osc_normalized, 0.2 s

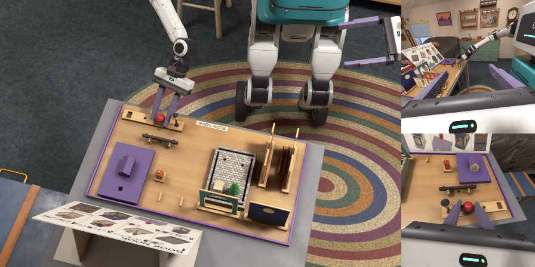R 512 -490 44, 63 -31 -71, -44 -90 0, 41. L 364 82 296, 6 -98 -21, -99 -8 7, 128. Base. Camera 1368 -264 1550, -47 -5 -88, -7 100 -2

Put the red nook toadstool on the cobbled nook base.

[0.004, -0.003, -0.004, 0.000, 0.000, 0.000, 0.99, 0.000, 0.000, 0.000, 0.000, 0.000, 0.000, -1.00, 0.000, 0.000, 0.000]
